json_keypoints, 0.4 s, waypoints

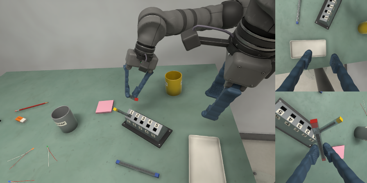R 716 49 143, 34 25 -91, 81 41 42, 10. L 452 168 253, 22 -17 -96, -9 -98 15, 46. Camera 491 464 533, 33 -70 -63, -94 -31 -15
{"right": {"points": [674.7, 19.3, 251.6, 703.8, 42.5, 136.6, 728.3, 55.1, 149.3]}, "left": {"points": [425.5, 188.7, 367.9, 448.7, 135.5, 257.8, 454.8, 200.8, 247.5]}}

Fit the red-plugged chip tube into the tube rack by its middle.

{"right": {"points": [620.8, 92.3, 255.5, 637.2, 145.3, 148.6, 656.5, 140.9, 151.3]}, "left": {"points": [424.9, 188.5, 368.1, 448.7, 135.3, 258.0, 454.9, 200.6, 247.8]}}
